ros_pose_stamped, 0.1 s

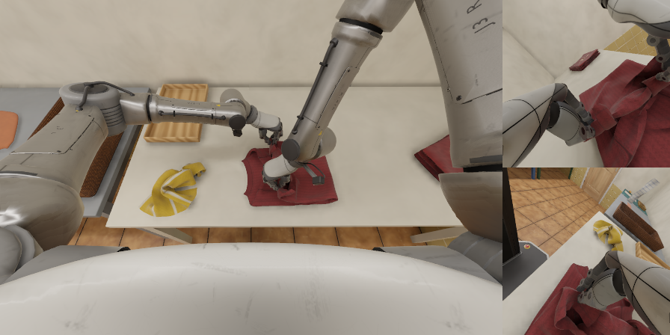R 380 -91 92, 1 -17 -99, -3 98 -17, 0, tips 17 40 135, 26 54 136, 6 56 136, -11 52 131. L 572 -86 93, 1 -19 -98, -3 98 -19, 1, tips 16 -38 135, 24 -55 136, 6 -55 137, -11 -52 132. Base. Head 0 60. Camera 123 0 674, 49 0 -87, 0 -100 0
right_pose: {position: {x: 0.3804, y: -0.0909, z: 0.0924}, orientation: {x: -0.016, y: 0.996, z: -0.086, w: 0.001}}
right_gripper: {position: 0.0000}
right_thumb: {thumb_x: 0.0167, thumb_y: 0.0399, thumb_z: 0.1355}
right_index: {index_x: 0.0262, index_y: 0.0541, index_z: 0.1357}
right_middle: {middle_x: 0.0059, middle_y: 0.0564, middle_z: 0.1364}
right_ring: {ring_x: -0.0113, ring_y: 0.0516, ring_z: 0.1314}
left_pose: {position: {x: 0.5721, y: -0.0859, z: 0.0926}, orientation: {x: -0.016, y: 0.995, z: -0.097, w: 0.002}}
left_gripper: {position: 0.0010}
left_thumb: {thumb_x: 0.0164, thumb_y: -0.0376, thumb_z: 0.1348}
left_index: {index_x: 0.0236, index_y: -0.0545, index_z: 0.1358}
left_middle: {middle_x: 0.0060, middle_y: -0.0552, middle_z: 0.1366}
left_ring: {ring_x: -0.0112, ring_y: -0.0518, ring_z: 0.1318}
base: {forward: 0.0000, left: 0.0000, turn_left: 0.000}
head: {pan: 0.001, tilt: 1.052}

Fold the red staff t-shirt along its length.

right_pose: {position: {x: 0.3795, y: -0.0769, z: 0.0767}, orientation: {x: -0.016, y: 0.996, z: -0.090, w: 0.001}}
right_thumb: {thumb_x: 0.0196, thumb_y: 0.0642, thumb_z: 0.1264}
right_index: {index_x: 0.0217, index_y: 0.0404, index_z: 0.1298}
right_middle: {middle_x: 0.0059, middle_y: 0.0486, middle_z: 0.1325}
right_ring: {ring_x: -0.0113, ring_y: 0.0514, ring_z: 0.1313}
left_pose: {position: {x: 0.5716, y: -0.0718, z: 0.0766}, orientation: {x: -0.016, y: 0.995, z: -0.102, w: 0.000}}
left_gripper: {position: 0.0000}
left_thumb: {thumb_x: 0.0193, thumb_y: -0.0613, thumb_z: 0.1261}
left_index: {index_x: 0.0213, index_y: -0.0401, index_z: 0.1297}
left_middle: {middle_x: 0.0064, middle_y: -0.0470, middle_z: 0.1324}
left_ring: {ring_x: -0.0111, ring_y: -0.0519, ring_z: 0.1315}
head: {pan: 0.000, tilt: 1.052}
